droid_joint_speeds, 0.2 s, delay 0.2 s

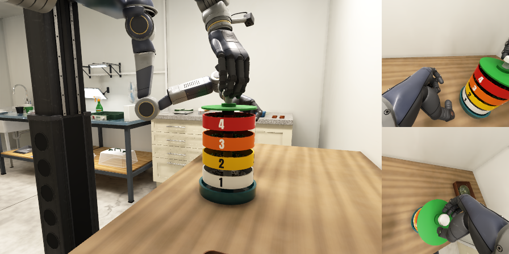R joints 4 105 -107 85 86 -88 123, 473 4 265, -17 15 -97, 71 -67 -22, 39, tips 15 20 124, 21 74 126, 4 74 125, -12 74 122, -28 75 109. L joints 27 7 -4 99 50 -80 -4, 470 174 160, 1 -71 -71, -100 -1 0, 29, tips 16 -16 107, 16 -77 108, 6 -43 74, -10 -40 66, -22 -40 59. Torso joints 724. Base. Camera 605 -563 268, -38 91 -16, 92 38 -1

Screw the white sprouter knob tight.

[0.49, -0.11, 0.17, 0.24, -0.08, 0.86, -2.22, 0.61, 0.000, 0.000, 0.000, 0.000, 0.000, 0.000, 0.000, 0.000, 0.000, 0.000, 0.000, 0.000, 0.000, 0.000, 0.000, 0.00, 0.00, 0.00, 0.00, 0.00, 0.00, 0.00, 0.70, 0.000, 0.000, 0.000, 0.000, 0.000, 0.000, 0.000, 0.000, 0.000, 0.000, 0.000, 0.000, 0.000, 0.000, 0.000, 0.001, 0.000, 0.000, 0.00]
